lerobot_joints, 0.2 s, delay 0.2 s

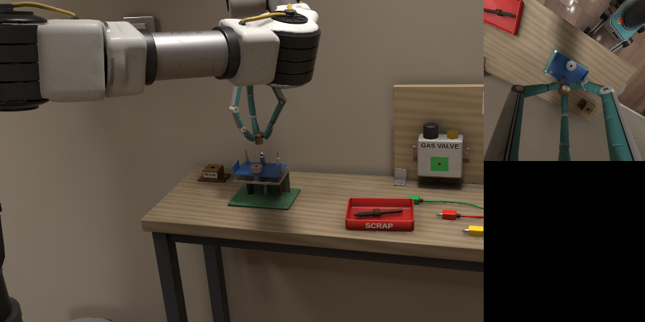R joints 80 33 -73 71 -103 97 113, 628 -151 148, 1 0 -100, -23 97 0, 22, tips 0 -17 199, 14 9 199, -15 9 199. Torso joints 421. Base. Camera -430 -867 597, 75 55 -37, 55 -83 -10
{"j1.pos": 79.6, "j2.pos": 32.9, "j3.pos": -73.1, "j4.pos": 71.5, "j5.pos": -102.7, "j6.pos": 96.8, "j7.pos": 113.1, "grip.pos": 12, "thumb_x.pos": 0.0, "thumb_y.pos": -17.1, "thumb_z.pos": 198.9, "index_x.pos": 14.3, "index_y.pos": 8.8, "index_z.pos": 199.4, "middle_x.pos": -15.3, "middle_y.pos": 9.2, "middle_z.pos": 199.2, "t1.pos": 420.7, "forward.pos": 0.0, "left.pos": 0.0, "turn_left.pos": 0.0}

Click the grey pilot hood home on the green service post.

{"j1.pos": 79.3, "j2.pos": 33.8, "j3.pos": -73.1, "j4.pos": 72.0, "j5.pos": -102.5, "j6.pos": 96.9, "j7.pos": 112.8, "grip.pos": 4, "thumb_x.pos": 0.0, "thumb_y.pos": -6.9, "thumb_z.pos": 195.9, "index_x.pos": 2.3, "index_y.pos": 0.9, "index_z.pos": 194.8, "middle_x.pos": -3.0, "middle_y.pos": 1.5, "middle_z.pos": 194.7, "t1.pos": 420.8, "forward.pos": 0.0, "left.pos": 0.1, "turn_left.pos": 0.0}
